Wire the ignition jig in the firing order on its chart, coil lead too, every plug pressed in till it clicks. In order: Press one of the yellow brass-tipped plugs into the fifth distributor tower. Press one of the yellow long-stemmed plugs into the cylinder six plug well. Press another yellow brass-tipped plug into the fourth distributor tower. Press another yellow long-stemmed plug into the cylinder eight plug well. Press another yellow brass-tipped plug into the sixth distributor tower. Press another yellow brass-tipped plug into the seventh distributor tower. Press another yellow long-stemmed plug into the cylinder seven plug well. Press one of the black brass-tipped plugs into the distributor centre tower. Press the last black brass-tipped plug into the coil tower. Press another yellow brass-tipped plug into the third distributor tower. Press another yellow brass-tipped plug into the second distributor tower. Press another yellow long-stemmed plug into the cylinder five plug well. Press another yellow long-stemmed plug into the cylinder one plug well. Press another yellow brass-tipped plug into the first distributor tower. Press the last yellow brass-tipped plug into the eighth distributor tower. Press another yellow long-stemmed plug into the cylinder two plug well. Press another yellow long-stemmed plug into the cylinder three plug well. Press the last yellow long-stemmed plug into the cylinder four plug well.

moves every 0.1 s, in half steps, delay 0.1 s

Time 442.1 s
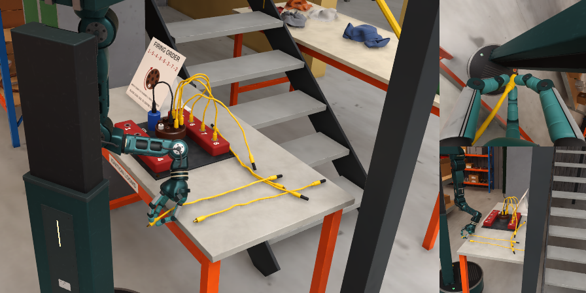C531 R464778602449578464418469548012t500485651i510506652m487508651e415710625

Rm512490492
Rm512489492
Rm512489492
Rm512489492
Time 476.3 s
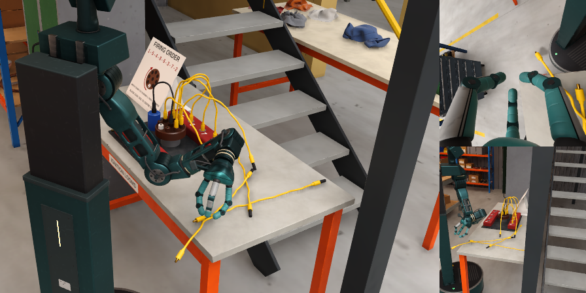C531 R508740567478580443509559580030t500477652i520511653m480512652e465740620

R500456500e500456500
R500454500e500456500
R500454500e500456500
R500456500e498458501
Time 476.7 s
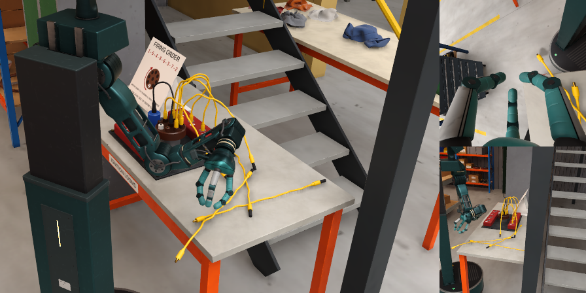C531 R508731567478580443509559580030t500477652i520511653m480512652e465731620

R500456500e498458501
R498458501e498458501
R498458501e498458501
R500458500e498458501
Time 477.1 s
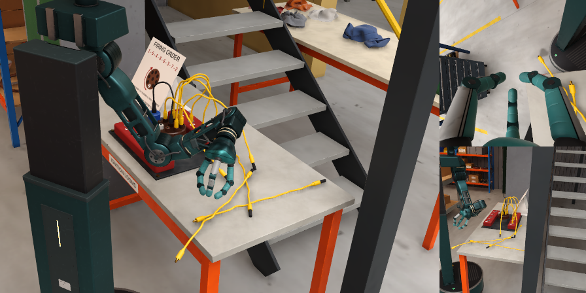C531 R508722567478580443509559580030t500477652i520511653m480512652e466722620

R500458500e500456500
R500456500e500456500
R500458500e498458501
R500456500e500458500
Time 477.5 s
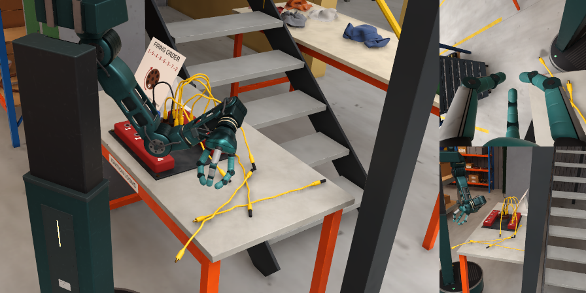C531 R508713567478580443509559580030t500477652i520511653m480512652e465713620

R500458500e500458500
R500458500e500458500
R500462500e498458501
R500470500e494460502
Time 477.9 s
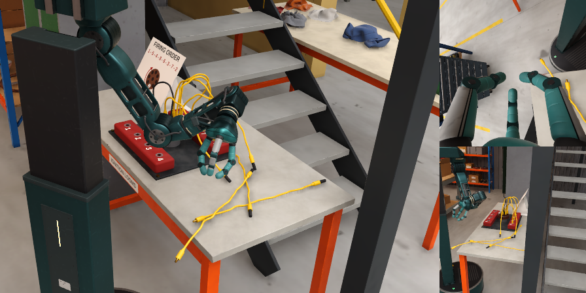C531 R508705567478580443509559580030t500477652i520511653m480512652e465704620

R500480500e494472502
hold
hold
hold
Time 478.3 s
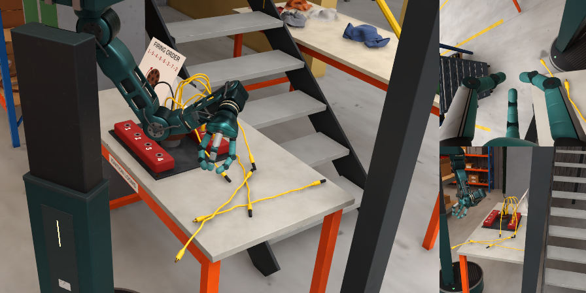C531 R508701567478580443509559580030t500477652i520511653m480512652e465698620

hold
hold
R497512503500494506500
R493528506502488514500
R490546509503480520500
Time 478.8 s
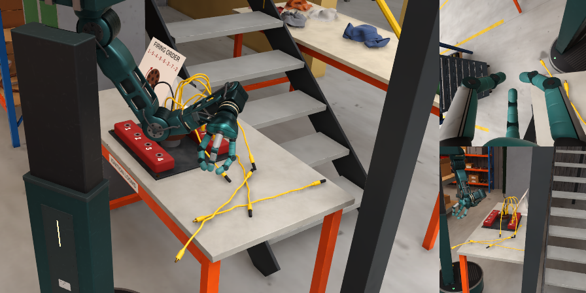C531 R508703568478579443505560580030t500477652i520511653m480512652e464699621

R488554511504476524500
R487560514505474528500
R487560514505474528500
R485562512505474528500
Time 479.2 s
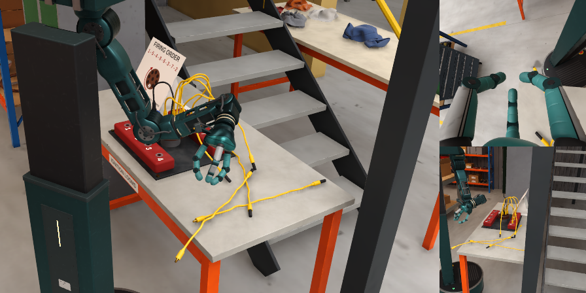C531 R505714570473576441481556581030t500477652i520511653m480512652e457703623

R485560512505474528500
R485560512507472527500
R485560512507472525500
R485560512505474526500
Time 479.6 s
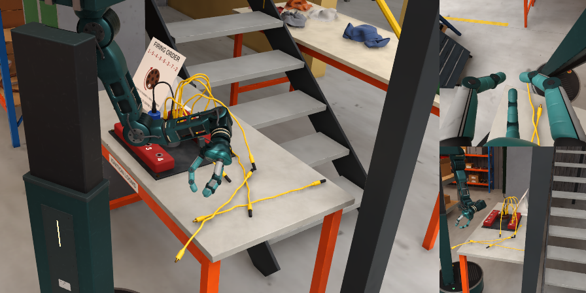C531 R502727572470573439456546577030t500477652i520511653m480512652e448706624

R485560512505474526500
R485560512505474528500
R483560513507472527500
R483560513507472527500
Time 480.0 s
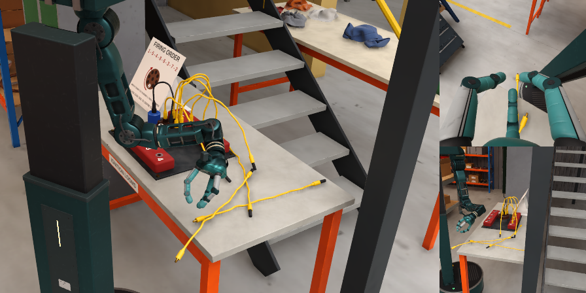C531 R499739575468569435434533568030t500477652i520511653m480512652e440708625

R481558513507474525500
R483556513505474526500
R482558511507472525500
R482556509507472525500
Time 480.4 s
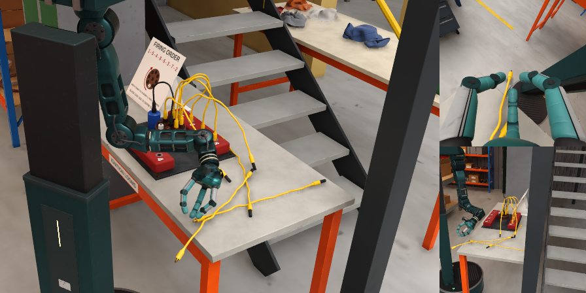C531 R495751577468565431418516554030t500477652i520511653m480512652e434710625

R483552507507474525500
R486544504504476524500
R489534499503480520500
R493522498502484514500
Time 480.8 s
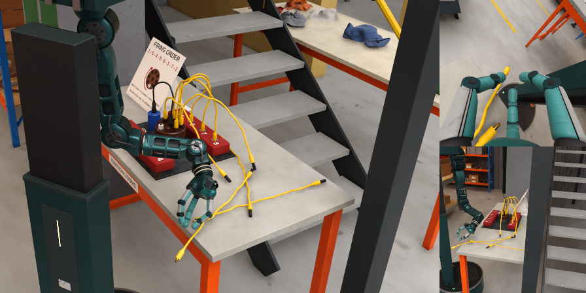C531 R492761578469562428408499539030t500477652i520511653m480512652e429710625

R495514495502490508500
R497506497501494504500
R498502499
R500500500501498502500
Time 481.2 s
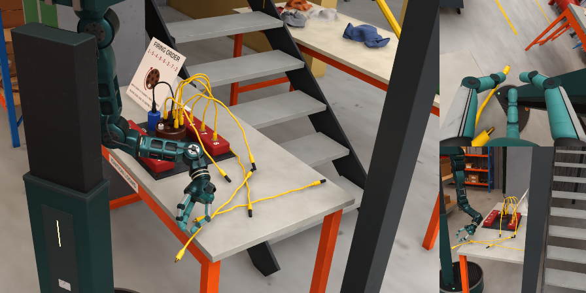C531 R491764578471561426406493532030t500477652i520511653m480512652e428710625

hold
hold
hold
R496508491500502492500
R491520482502502483500
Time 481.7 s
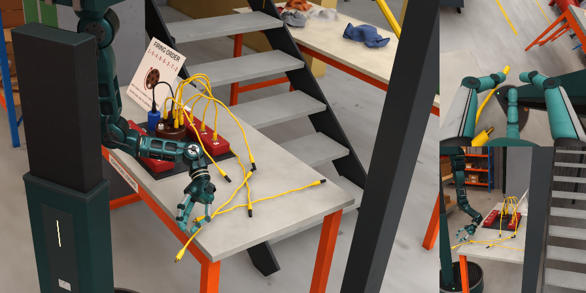C531 R491764578471561426405492532030t500477652i520511653m480512652e427710625

R485532473504502474500
R481538468502500468500
R481540468502500467500
R484536471503500470500
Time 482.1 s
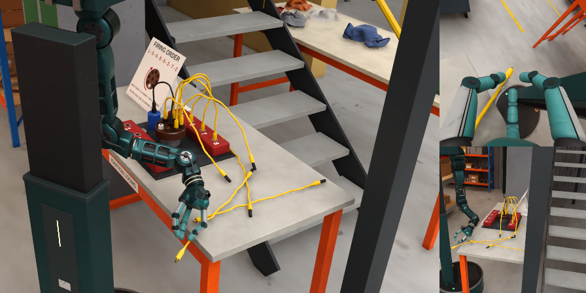C531 R489770572480566428406507533030t500477652i520511653m480512652e422711625

R490532476503500479500
R497526482501500487500
R503522489500500494500
R506518492
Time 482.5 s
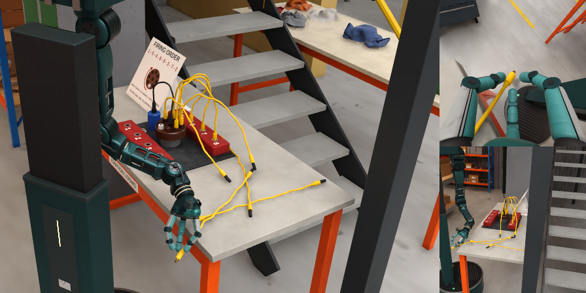C531 R487777567490570429408522534030t500477652i520511653m480512652e418711626

R504514493
R505508495
R503504497
hold
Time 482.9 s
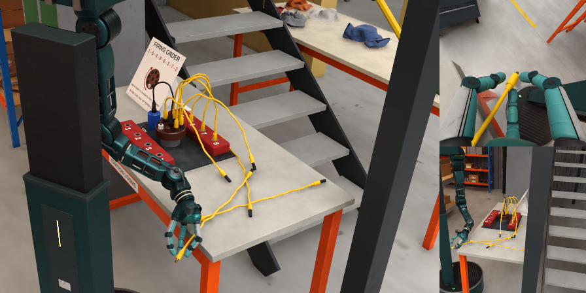C531 R488780566491570429409523534030t500477652i520511653m480512652e421711625

hold
Rt500503500i497498500m502499500
Rt500505500i495497500m507496500
Rt500505500m504498500
Rt500505500i495497500m505497500
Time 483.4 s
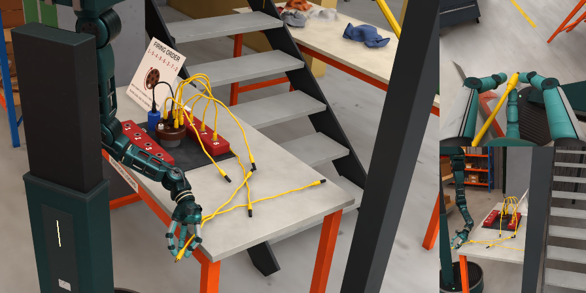C531 R488780566491570429409523534023t500480653i517510653m483510653e421711625

Rt500505500i495497500m504497500
Rt500502499i497498498m502499499
Rt500507496i490494494m509495495
Rt500511494i485492491m514492491
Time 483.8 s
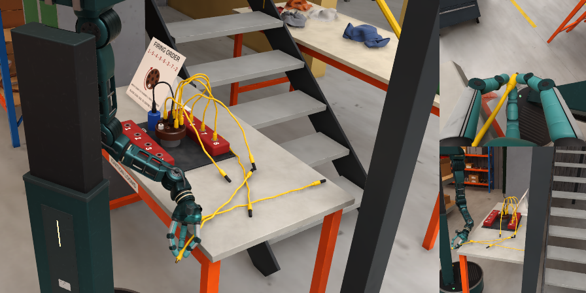C531 R488780566491570429409523534015t500484652i513508653m486508652e421711625

Rt500511495m514492492
Rt500511495i486492492m514492492
hold
hold
R495480495500504494500t500516492i480488487m520488487
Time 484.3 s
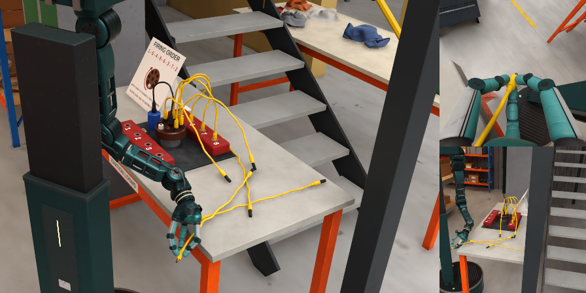C531 R488780566491570429409523534011t500485651i512507652m488507651e421711625

R489456490499510488500t500518490i478487484m522487485
R479428485501518479500
R474410480501522473500
R472402478503522470500m522487485
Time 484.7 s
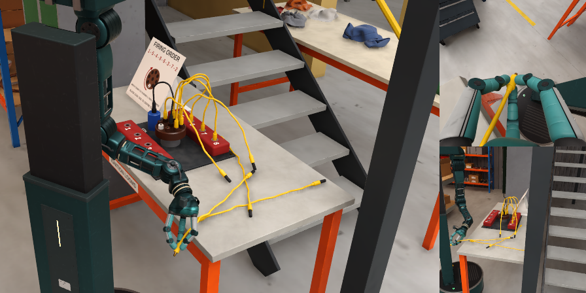C531 R485769563493571430415532542010t500486651i511506651m488507651e416711626

R472400478503522470500t500520489i475486482m525485482
R471400477503522470500t500523486i473484478m528483478
R471402475503522470500t500524485i471483477m529482476
R471402475501522473500
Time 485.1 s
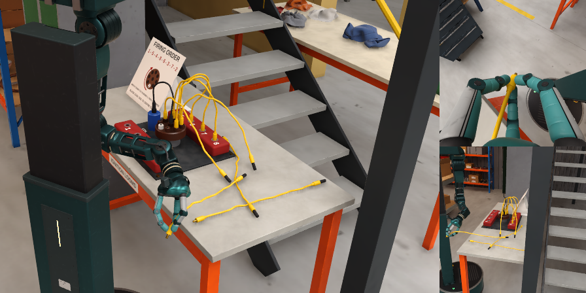C531 R480749559498574433431548555010t500486651i511506651m488507651e407710630

R470402473501522473500
R468406471499524473500
R465408468500526475500
R462410466500530475500
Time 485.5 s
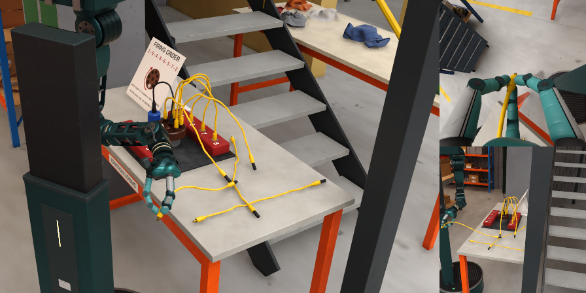C531 R473729553502575434452559565010t500486651i511506651m488507651e405709633

R462412466500532477500
R463420468501534481500
R464424472502536483500i471483475
R472432487504536484500
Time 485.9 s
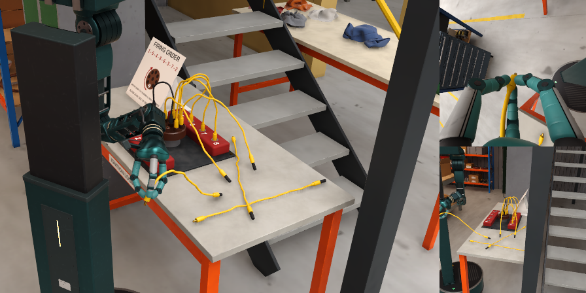C531 R465712547499575434477564574010t500486651i511506651m488507651e412710631

R485440504507534486500
R507454535509528487500
R527468563510520491500
R539484585509508496500
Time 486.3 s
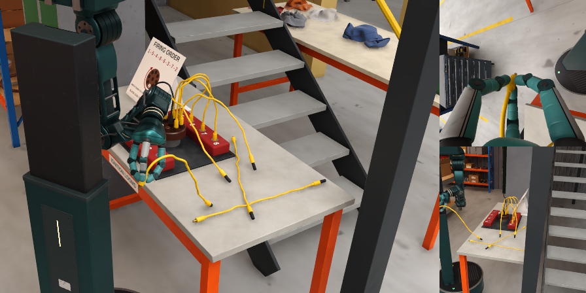C531 R463701550493579439501561579010t500486651i511506651m488507651e424711623

R541496595506500498500
R538502599502492501500
R535506601502488501500
R531508602500484500500
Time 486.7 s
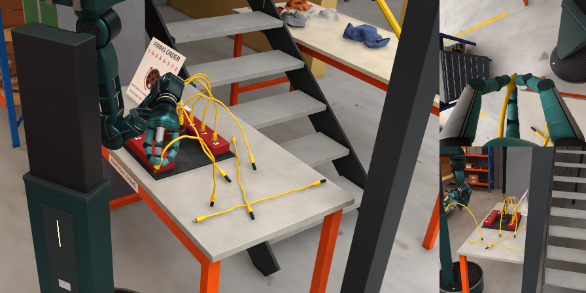C531 R471699570495581441500559581010t500486651i511506651m488507651e429710624

R526510601500480500500
R523514602499474498500
R519516603501470498500
R512518602501466496500
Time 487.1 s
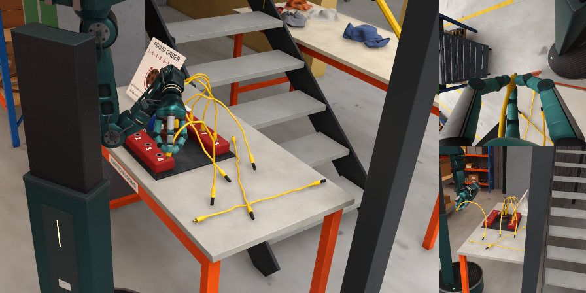C531 R477701590505580441489560580010t500486651i511506651m488507651e426711626

R510522601503464495500
R508526595507460496500
R507528589510460497500
R503530584512460499500
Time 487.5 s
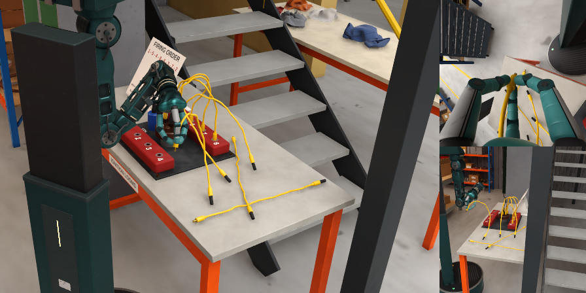C531 R479706611522581446471558576010t500486651i511506651m488507651e420711625

R502534580515460500500
R500536579517462502500
R496536578518462504500
R491538577519464508500
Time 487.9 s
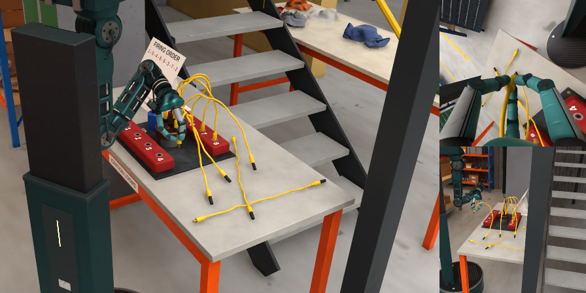C531 R479713628535586462451551571010t500486651i511506651m488507651e417711621

R487538578521464509500
R482538579521466511500
R478538580523466510500
R471538580524468512500
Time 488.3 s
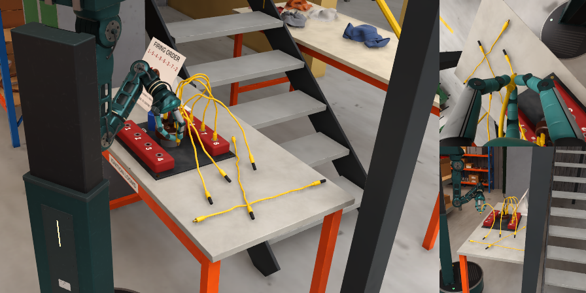C531 R476721644536592483432538563010t500486651i511506651m488507651e416710618

R466536581524468514500
R460534583523470517500
R458532585523472519500
R455528588523474519500
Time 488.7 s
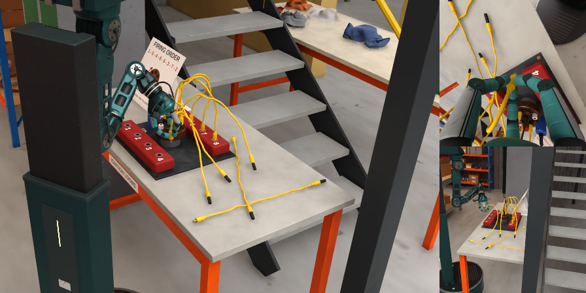C531 R469728662528596504417522551010t500486651i511506651m488507651e416710616

R453524589523476517500
R455520590520478513500
R458514592518480512500
R463508595517484508500
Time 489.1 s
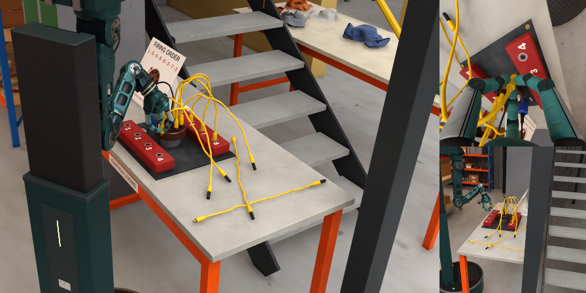C531 R459733680515596522408506539010t500486651i511506651m488507651e418711619

R466502598514486505500
R473496600510488499500
R477494601509490494500
R484494604507492488500
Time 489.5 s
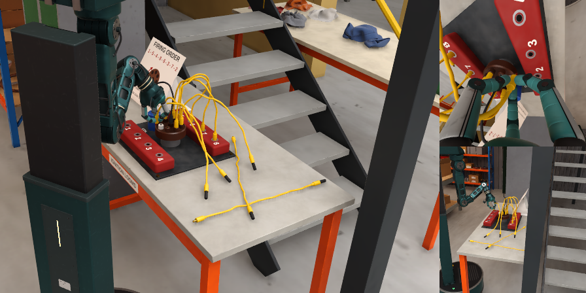C531 R452733701511594531405501530010t500486651i511506651m488507651e421711630

R487496601504492484500
R498506587497490482500
R506516569493490483500
R509522543494492485500
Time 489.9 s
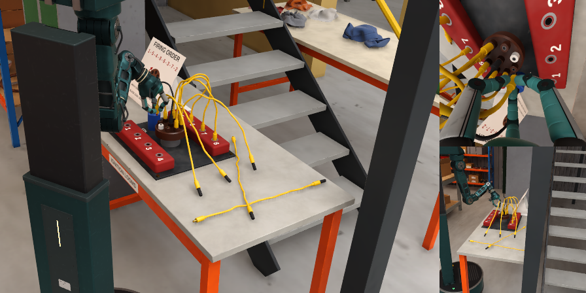C531 R451734720519593532404512524010t500486651i511506651m488507651e421709644

R510524522496494491500
R508518506497496495500
R504508501
R502502499499500498500
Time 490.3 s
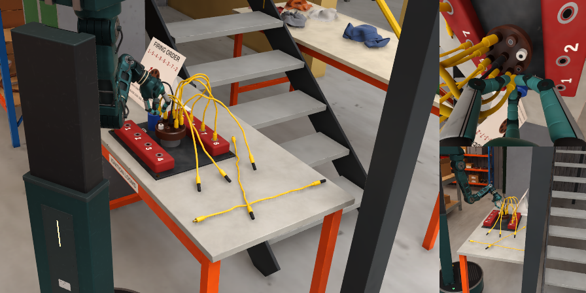C531 R453738725524593530404518520010t500486651i511506651m488507651e421708649

hold
hold
R500500500
hold
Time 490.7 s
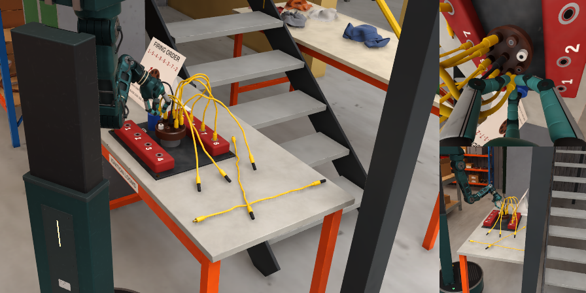C531 R453738725524592529404519520010t500486651i511506651m488507651e421708649

hold
hold
hold
hold
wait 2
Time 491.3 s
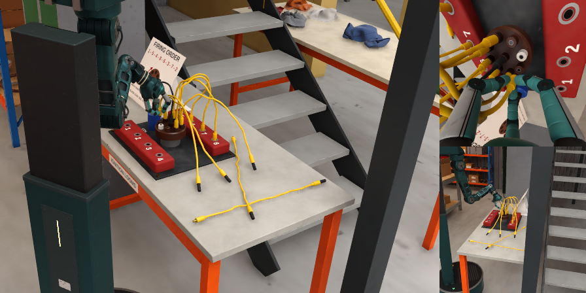C531 R453738725524592529404519520010t500486651i511506651m488507651e421708648

hold
hold
hold
hold
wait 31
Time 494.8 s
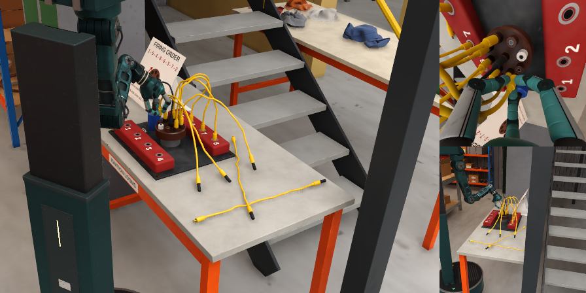C531 R453738725524592529404519520010t500486651i511506651m488507651e421708648

hold
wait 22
R501508502493500504500
R499516502485500506500
R499518504487500505500
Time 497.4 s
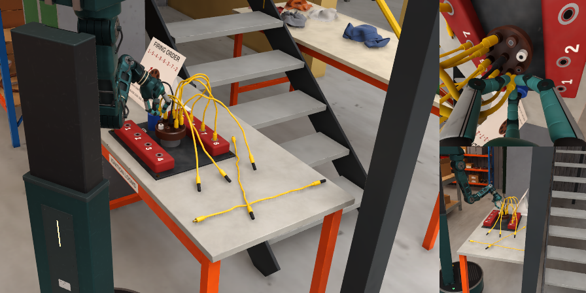C531 R453738725524593528404518520010t500486651i511506651m488507651e421707649

R499516502492500502500
R500514500
R499512498
R499510498
